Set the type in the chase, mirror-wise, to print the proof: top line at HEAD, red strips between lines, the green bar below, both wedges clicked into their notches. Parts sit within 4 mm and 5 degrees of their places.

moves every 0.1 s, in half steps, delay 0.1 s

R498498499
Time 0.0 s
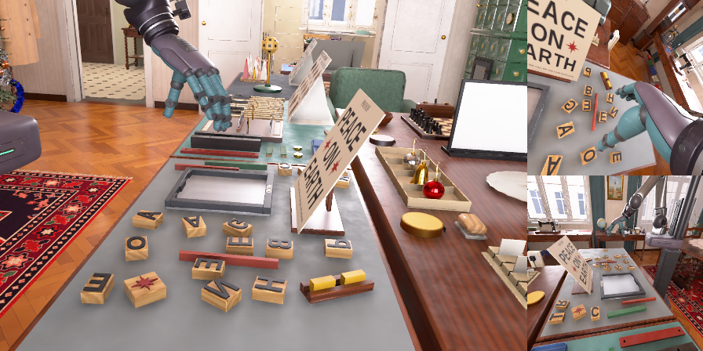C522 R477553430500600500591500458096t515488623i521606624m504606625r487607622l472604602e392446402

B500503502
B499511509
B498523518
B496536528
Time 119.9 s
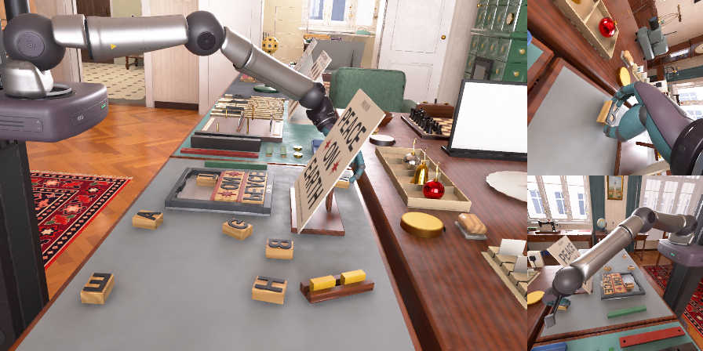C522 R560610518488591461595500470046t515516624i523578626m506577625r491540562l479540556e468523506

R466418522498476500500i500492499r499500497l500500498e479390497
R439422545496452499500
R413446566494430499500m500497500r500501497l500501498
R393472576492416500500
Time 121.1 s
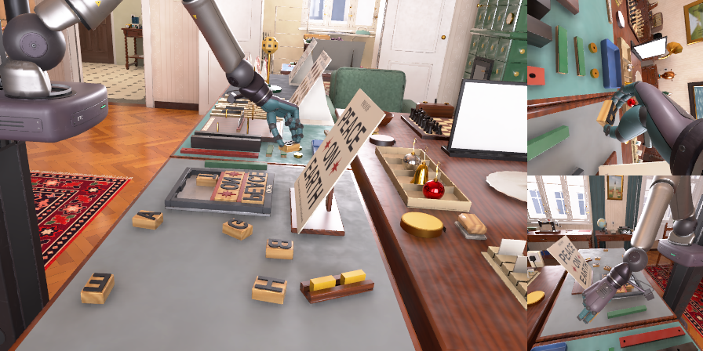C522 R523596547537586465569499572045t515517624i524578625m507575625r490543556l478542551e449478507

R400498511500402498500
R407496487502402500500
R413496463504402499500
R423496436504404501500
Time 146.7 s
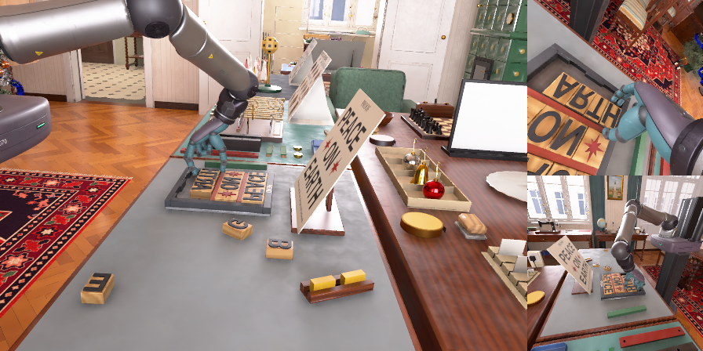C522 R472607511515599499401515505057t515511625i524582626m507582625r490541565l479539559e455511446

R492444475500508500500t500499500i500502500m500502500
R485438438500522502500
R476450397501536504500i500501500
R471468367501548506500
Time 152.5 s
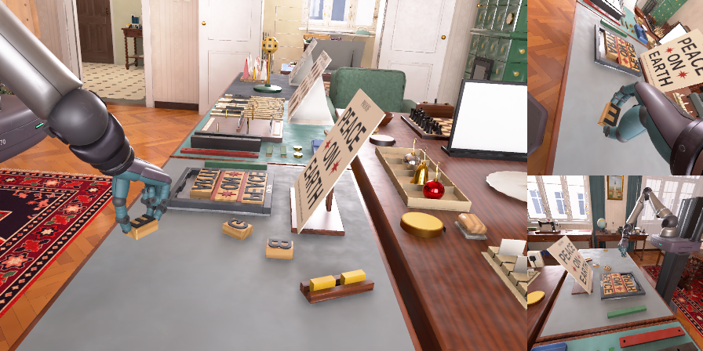C522 R455598421500600501556499583047t515516624i524577626m506577625r490541557l478541551e395477366

R547498657500586500500r499501499l500501500e628504573
R545498656500586500500e645516592
R545498656500586498500e653528610
R542498654498584499500e656536634
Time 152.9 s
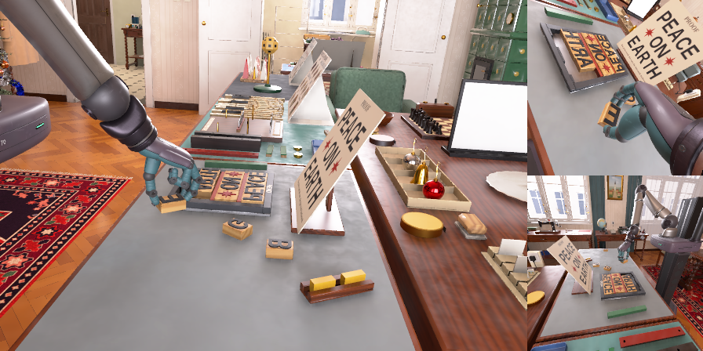C522 R463597446500600502587500548047t515515624i524577625m506577625r490542556l478542551e413477377

R544498654498584499500e649544654
R536504637498574500500
R525516607498556500500
R514522569498536500500
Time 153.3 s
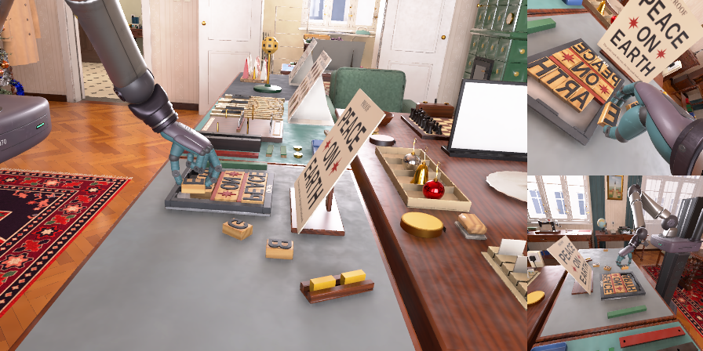C522 R470598469500600501600500507047t515515624i524577625m506577625r490542556l478542551e436483398

R506518536
R501508514500508498500
hold
hold
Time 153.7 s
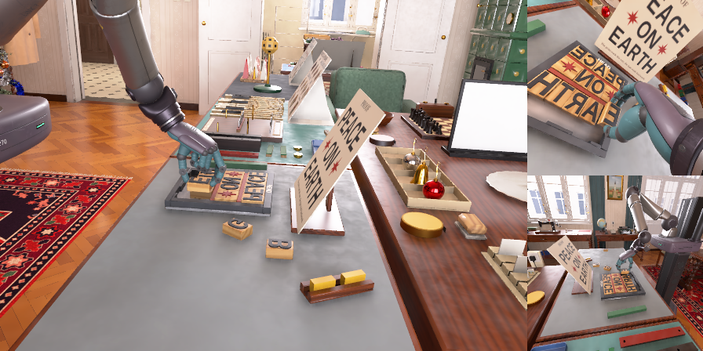C522 R472600475500600500600500495047t515515624i524577625m506577625r490542556l478542551e444488409

hold
R498506499490498500500
R498512500479498499500
R498520500479498499500
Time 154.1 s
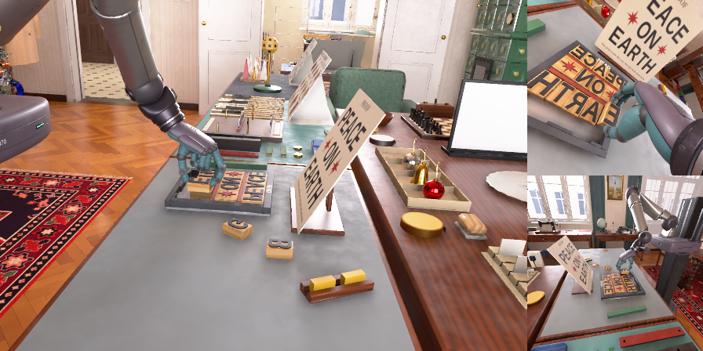C522 R472601475501600498600499495047t515515624i524577625m506577625r490542556l478542551e445488410

R498524500
R498520500
R500514500
R499510502
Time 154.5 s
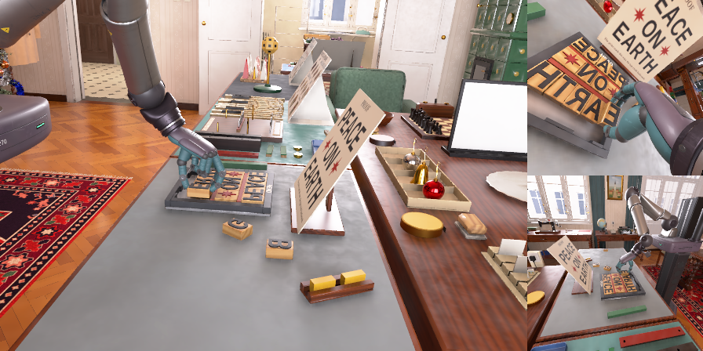C522 R472604475501600490600499496047t515515624i524577625m506577625r490542556l478542551e447490416

R498510500504500499500e506516492
R495510497510500491500e508522482
R492512494516500482500t500512498r500501500
R490510494515498478500
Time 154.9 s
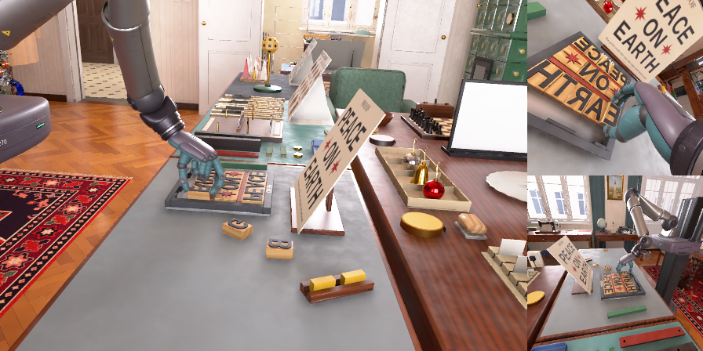C522 R472606476503600493600497496047t515515624i524577625m506577625r490542556l478542551e448492416

R488508494509498477500t500509499i499496500m500495499
R491504498504500483500t500503500i500499500m500498500
R492502500501500485500t500499500i500501500m500501500r500499500
Rt500497500i500503500m500503500
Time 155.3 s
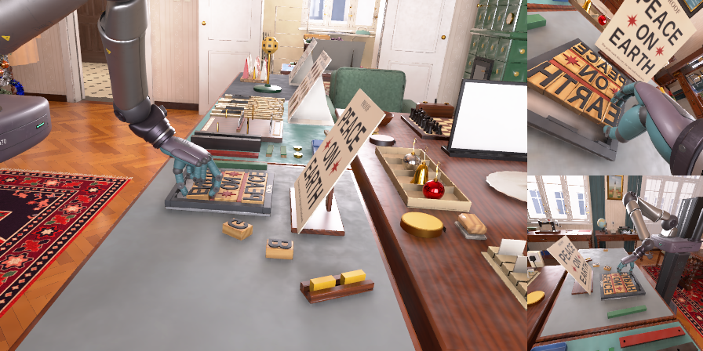C522 R471607475514599498599486496048t515515624i524577626m506577626r490543556l478542551e450496415

Rt500496500i500505500m500505500
hold
Rr500499502l501498502
Rr500499506l500499503
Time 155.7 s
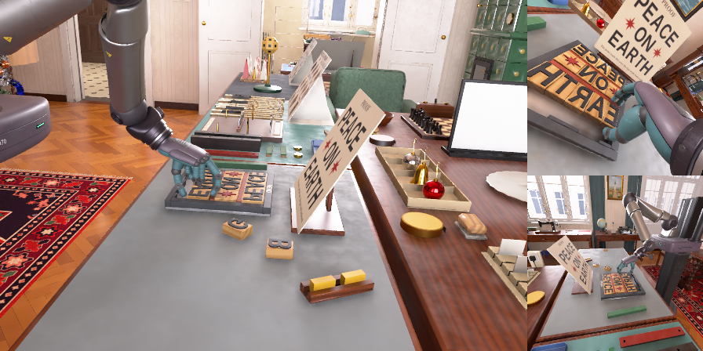C522 R471608475517599498598483496057t514511624i524582626m506582626r490542556l478542551e451498416

Rt501500500r500499506l501498505
Rr500500503l500499504
Rr500500502
R499498494r500500502l500500502
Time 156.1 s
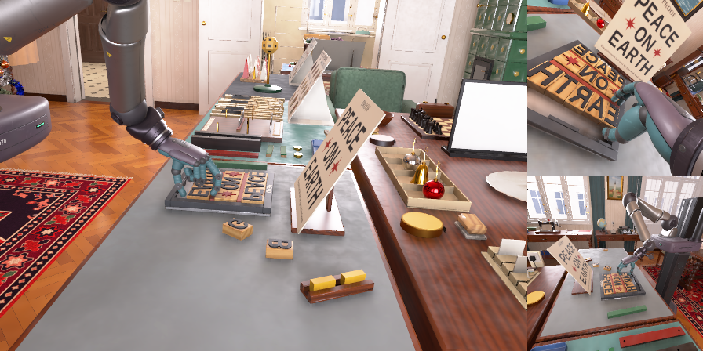C522 R471608475517599498598483496057t515510624i524583626m506582626r490541562l478540556e451498416

hold
Rr500500502l501500502
hold
R498500499
Rr500499501l500499501
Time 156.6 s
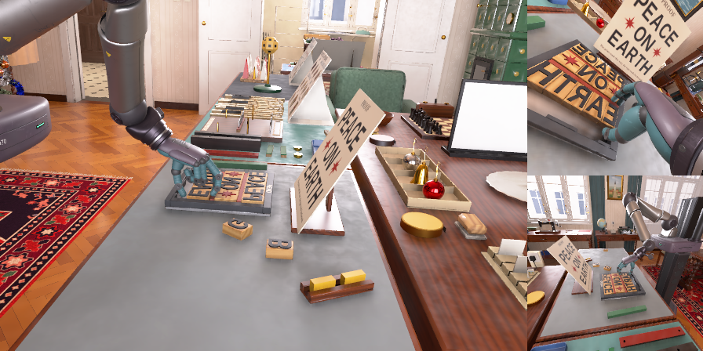C522 R471608475517599498598483496057t515510624i524583626m506582626r490541565l479540559e451497416

hold
R498486499
R498462500
R504442518502484501500t500512500i500488500m500488500
R514438550503458503500e464440478
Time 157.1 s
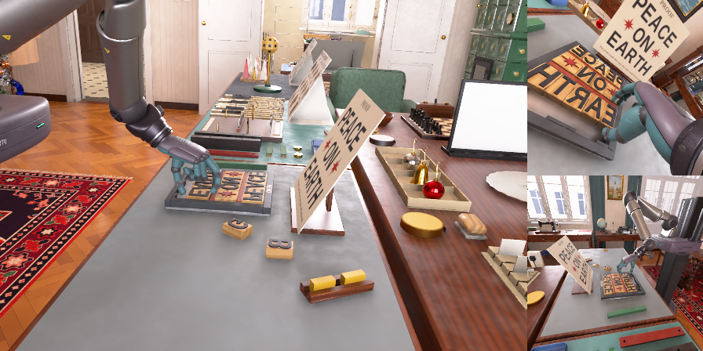C522 R471605475517599498598483496056t515511624i524582626m506582626r490540566l478539560e450496415

R523450583503432505500t500501500i500499500m500499499e468452477
R533468605502414508500t500506499i500498499m500497499r500501499l501501499e478470485
R536482619502404508500t500503500i500497500r500501500l501500500
R537492625500400508500i500495500
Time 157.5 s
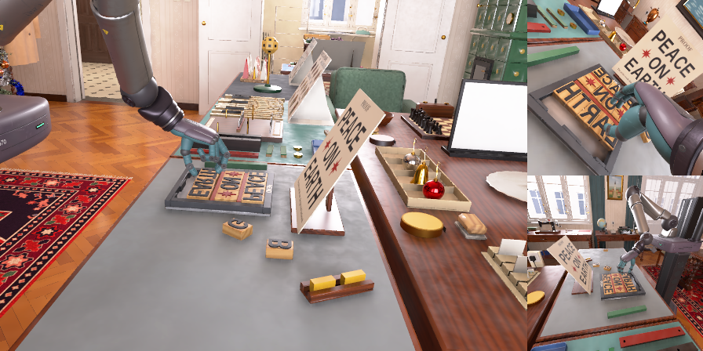C522 R474598488513599504594486530038t515521624i524574625m506573625r490540566l479539559e445488413

R537496631500400508500i500499500m500499500
R538496635498398509500t500506499i500497499m500497499r500500499l500500499
R539496641496398507500t500502500i500498500m500499500r500499500l500501500
R538492647493398504500t500499500i500500501m500500501
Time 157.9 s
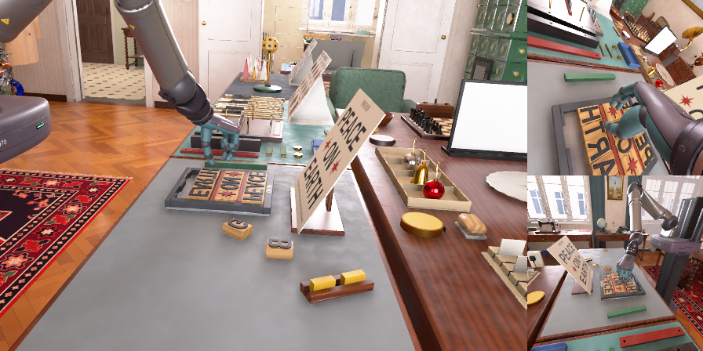C522 R480598509504600507566492575029t515525624i524569625m506569624r490541566l479539559e445485421

R537490651492400502500i500501501
R535492652489402498500i500501500
R525508626489418498500l500499500
R513532583491444498500
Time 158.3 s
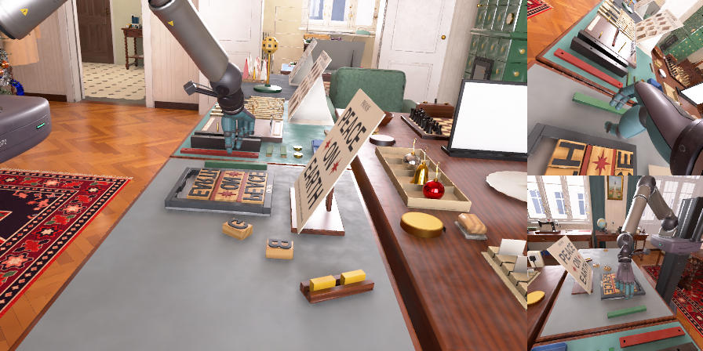C522 R487597533500600504517497598032t515523624i524570626m506570626r490540566l479540560e442484452

R504540542496470499500
R499530515
hold
hold
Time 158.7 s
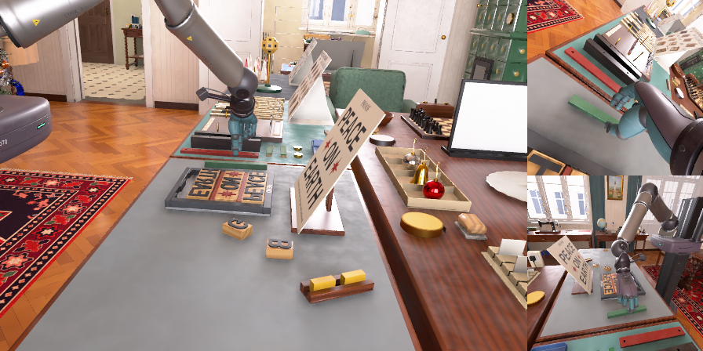C522 R488603540500600500498500600032t515523624i524570626m506570626r490540566l479539560e444495464

hold
hold
R500516498
R500532498
R501544496500502500500
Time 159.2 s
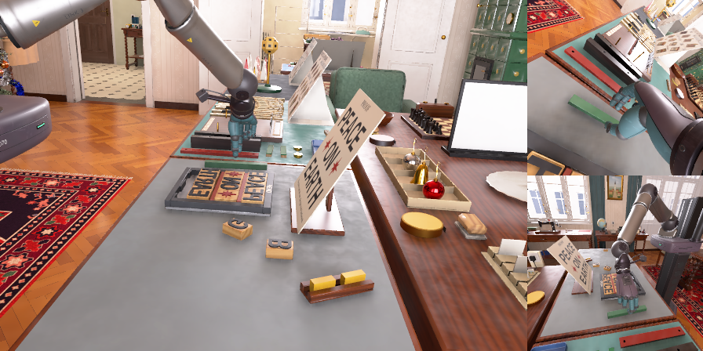C522 R488604541500600501498499600032t515523624i524570626m506570626r490540566l479539560e445495464

R501544496t500505500i500494500m500494500
R499532496t500511500
R498518499i500494499m500494499
Rt500504500i500494500m500494500
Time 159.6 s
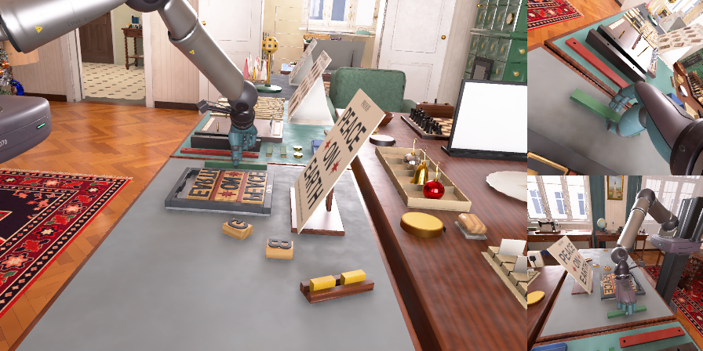C522 R488611540499600500499500600020t515530624i524565626m506565626r490540566l479539560e447500464

Rt500499500i500499500m500499500
Rt500504499i499498500m500498499r500501499l500500499
Rt501510497i499497499m500497498r500500497l501500497
Rt501512497i499496499m500496498
Rt501510497i499496498r500500497l501501497
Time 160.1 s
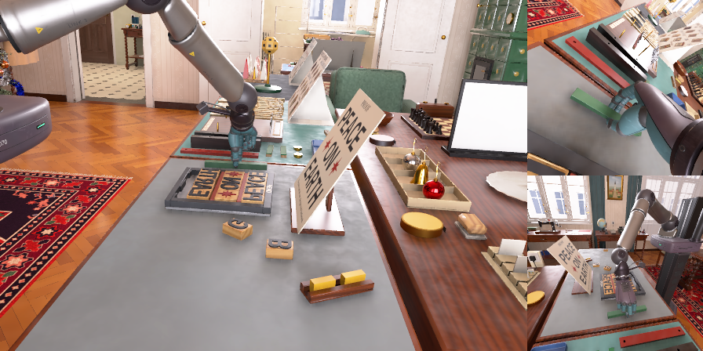C522 R488612540500600500499499600016t515532624i524563626m506563625r490540564l479539558e447501464

R498484499t501511497i499494498m499494498r500500497l501501497e493490506
R498460499r500500497e486472503
R493432489501510498500r500500497l500500498e476440493
R483412469500528500500
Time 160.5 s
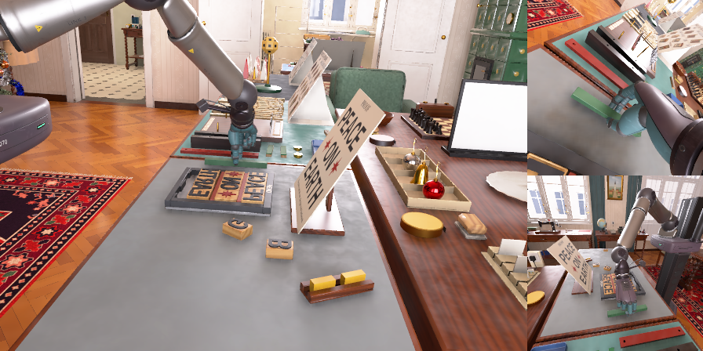C522 R488609540500600501499499600016t515532624i523563625m506563625r490540561l479540554e446500464

R471420445500552500500r500501497l500500498
R457444422500574502500
R448474407500590500500
R442492399500598500500r499501499l500501499
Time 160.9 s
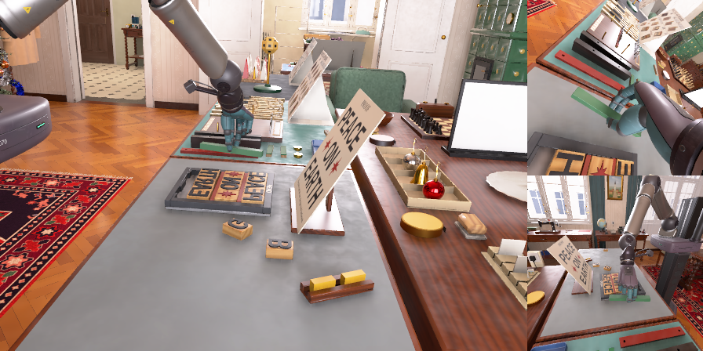C522 R484597533500600501527499596016t515532624i523563625m506563625r490541558l479540552e440484459

R441498397498602500500
R441500395499602502500
R441500395499602502500r500501499l500501499e475464473
R441500395499602502500e476470487
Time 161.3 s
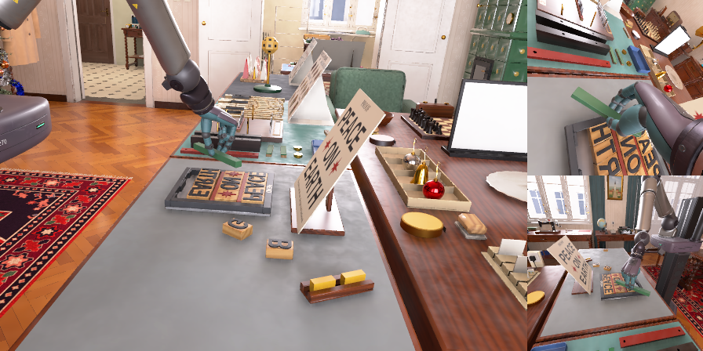C522 R475597517500600501574499567016t515532624i523563625m506563625r490541557l478541552e435474449

R441500395498602500500e476476502
R441502397498602500500
R449510411498588500500
R463528437498564500500
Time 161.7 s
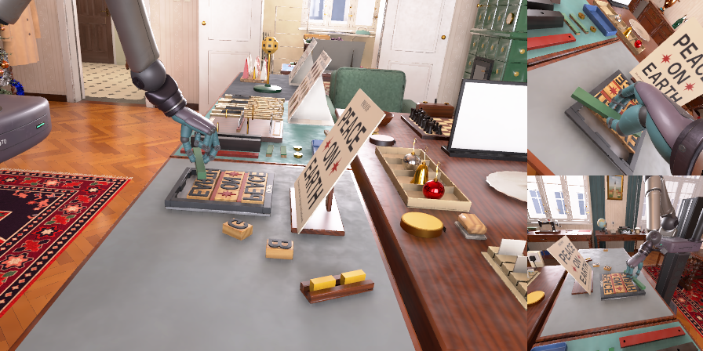C522 R466597500500600502598500518016t515532624i523563625m506563625r490542556l478541551e432470447

R477534462498538500500
R490528484
R494514493
R498504499
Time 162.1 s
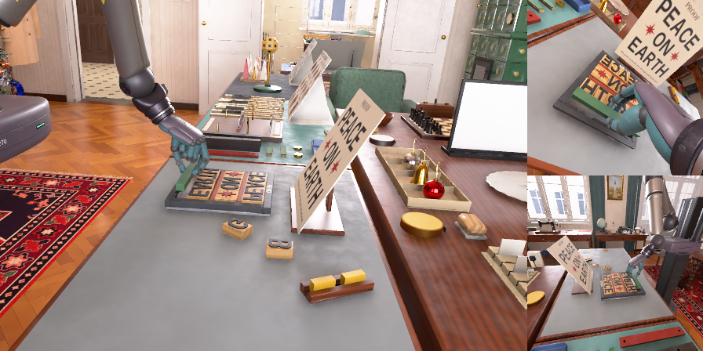C522 R462602494500600501600500496016t515532624i523563625m506563625r490542556l478541551e433472451

hold
Rt500511497r500501500
hold
hold
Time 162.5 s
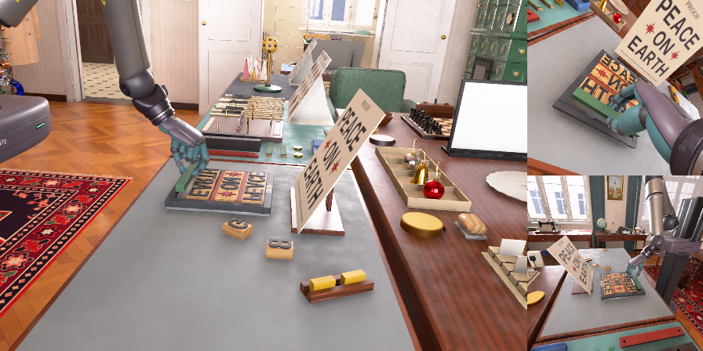C522 R462602494500600501600500495016t515532624i523563625m506563625r490542556l478541551e433472451

R493502497497500486500
R489504496494498473500
R485508495491496461500
R485508497490496459500
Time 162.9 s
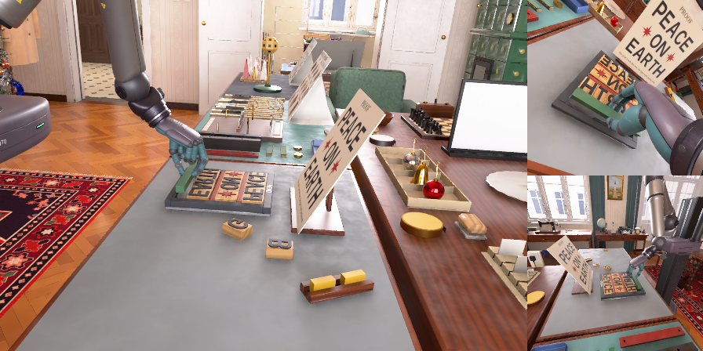C522 R462603494507600499600493496016t515532624i523563625m506563625r490543556l478541551e433473453

R487512497493496469500
R492514500
R497512503
R499508504
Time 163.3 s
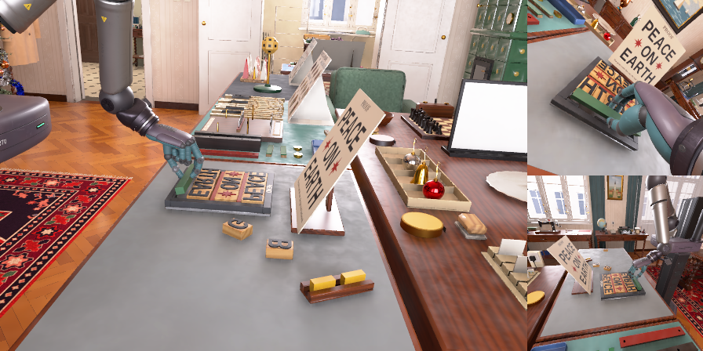C522 R461605494523597495597477498016t515532624i523563625m506563625r490543556l478541551e435479462

R499506504504500499500
R500506500508500498500
R503506497
R505504495506500499500t500508498i500496499m500496499
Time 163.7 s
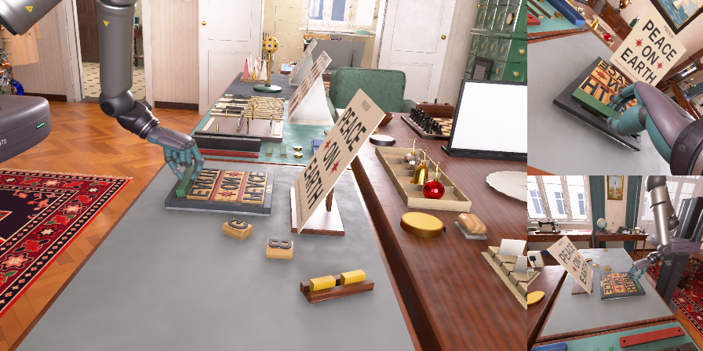C522 R461606494524597497597476498016t514532624i523563625m506563625r490543556l478541551e436481464

R505502497t500503500i500499500m500499500
R505500497t500499500i500501500m500501500
Rt500497500i500503500m500503500
Rt500496500i500504500m500504500
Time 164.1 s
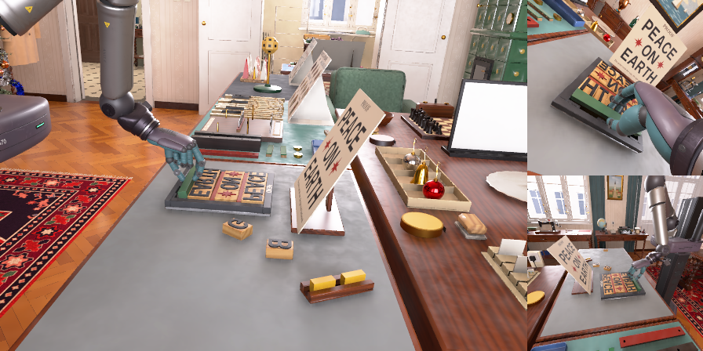C522 R462606494524597499597476497019t514530624i523564625m506564626r490543556l478541551e436482463

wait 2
Rt500497500
hold
R497490497t501496500
R499468496
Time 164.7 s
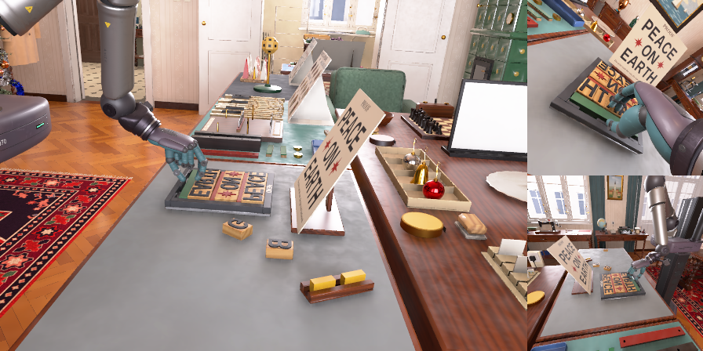C522 R462606494524597499597476497024t514529624i523567626m506568626r490543556l478541551e437482463

R512450479500506502500t500498501i500499500m500499500
R533444449501518504500t500501501r500499502l500499504
R559454417501528506500t500502500r500498506l500499503
R576472394502536508500r500499504l501498506
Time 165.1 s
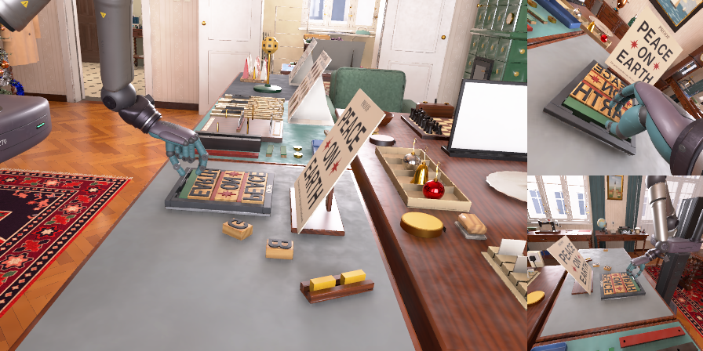C522 R464601492523597498597476495026t515526625i523567626m506567626r490542557l478541552e434476459

R586486384502540508500l500500503
R589494379504542507500r500500502l500500503e508490430
R590496376504542507500e511496434
R590498374504542507500r500500502l501500502e512500436
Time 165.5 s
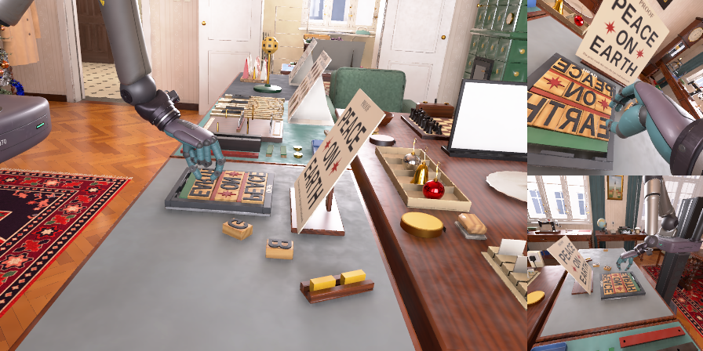C522 R477598475518598495595481475024t515527624i523566626m506567626r490541561l478540557e433471448

R590498374504542509500r500500502e513504442
R588498375504542509500r500500502
R590498374504542507500r500500502l500499501
R590498376506542507500
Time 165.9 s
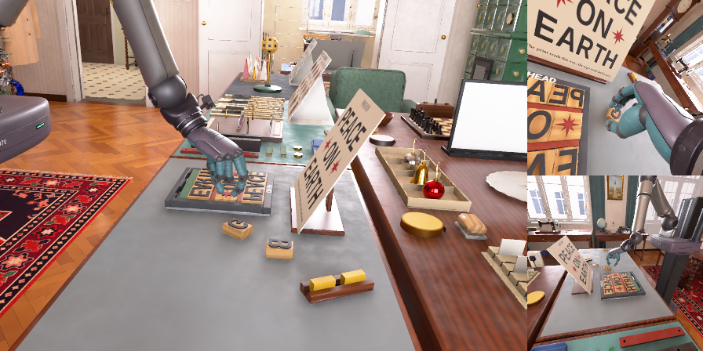C522 R491598455512599494587486453024t515527624i523566626m506567626r490541564l479540559e435471438

R590498374506542507500r500499501
R590498374506542507500r500499501
R588498375505542505500
R588500375505542505500
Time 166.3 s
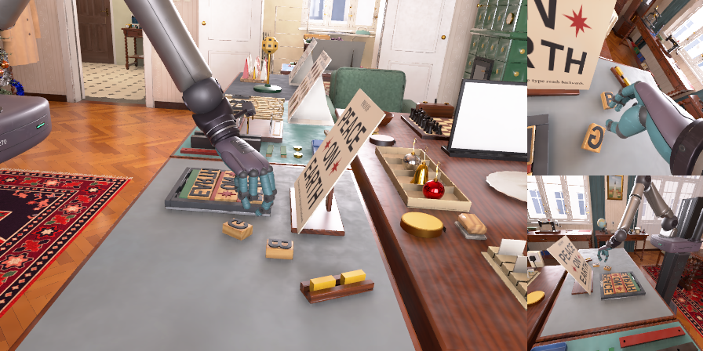C522 R506598435507600494574491434024t515527624i523566626m506567626r490540566l478539559e438475430

R588500375507542504500
R590500374507542504500
R588500377507542504500
R586500377507540504500
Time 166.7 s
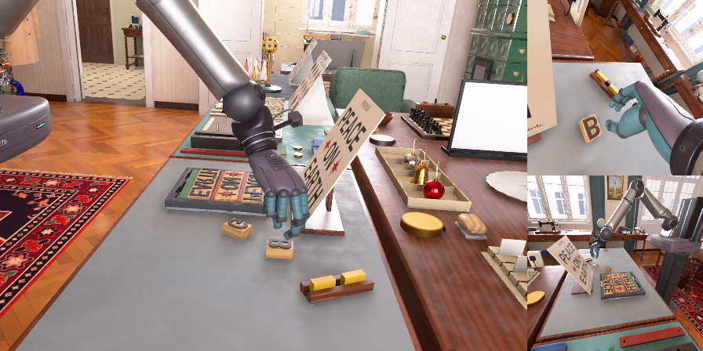C522 R520598416502600497557496418024t515527624i523566626m506567626r490540566l478539559e443482420

R571510397507534503500
R549526427504524501500
R525532459502514500500
R510524483
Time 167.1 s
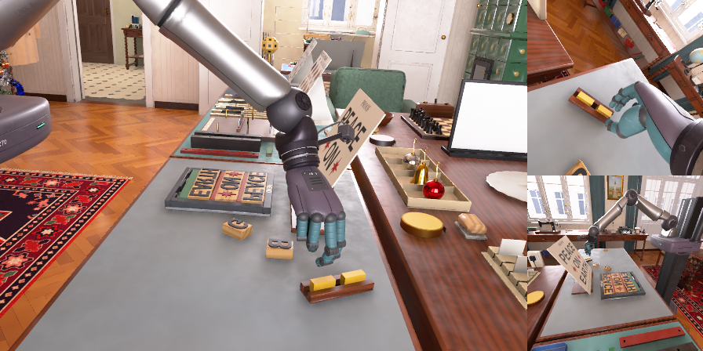C522 R532599399500600500540501408024t515527624i523566626m506567626r490540566l478539559e448494412

hold
hold
R498500499
hold
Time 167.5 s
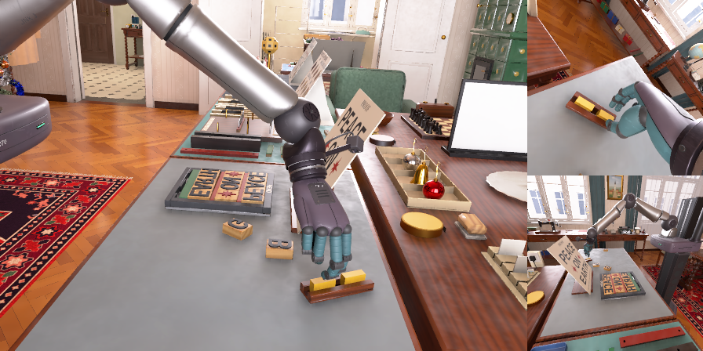C522 R534603397500600501537501407024t515527624i523566626m506567626r490540566l478539559e450498412

R498502499
R498512499
R498524500
R498532500
R500534500t500505500i500495500m501494499
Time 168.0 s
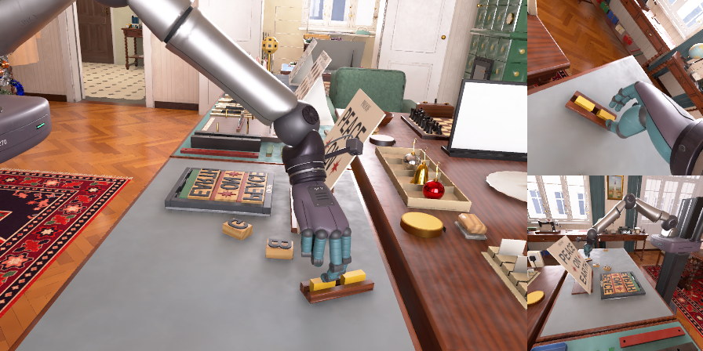C522 R534604397500600501538501407024t515527624i523566626m506567626r490540566l478539559e450499412

R500526500t500509500
Rt500504500i500494500m500494500
Rt500504500i500494500m500495500
Rt500503499i500498499m500499499
